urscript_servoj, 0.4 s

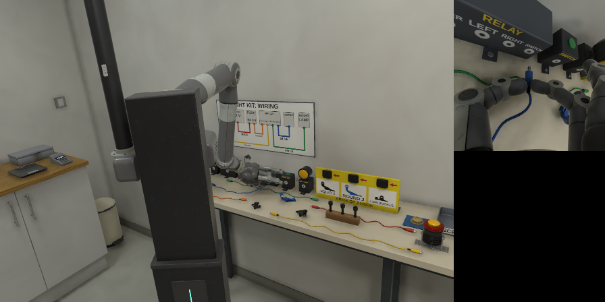R joints 24 75 8 111 66 -70 63, 519 -292 43, 31 -70 -64, -48 -70 53, 4, tips 0 -15 159, 30 92 177, 0 12 161, -30 93 177. Torso joints 983. Base. Camera -985 -242 733, 95 9 -31, 6 -99 -10
servoj([0.4116, 1.3043, 0.1433, 1.9404, 1.1439, -1.2244, 1.1069])
rq_move(248)
set_thumb([0.000, -0.015, 0.159])
set_index([0.030, 0.092, 0.177])
set_middle([0.000, 0.012, 0.161])
set_ring([-0.030, 0.093, 0.177])
set_torso([0.983])
set_base([0.000, 0.000, 0.0000])

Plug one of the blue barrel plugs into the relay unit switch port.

servoj([0.4237, 1.3104, 0.1316, 1.8869, 1.1012, -1.1733, 1.0511])
rq_move(255)
set_thumb([0.000, -0.007, 0.153])
set_index([0.030, 0.094, 0.177])
set_middle([0.000, 0.000, 0.153])
set_ring([-0.030, 0.093, 0.178])
set_base([0.000, 0.000, 0.0001])
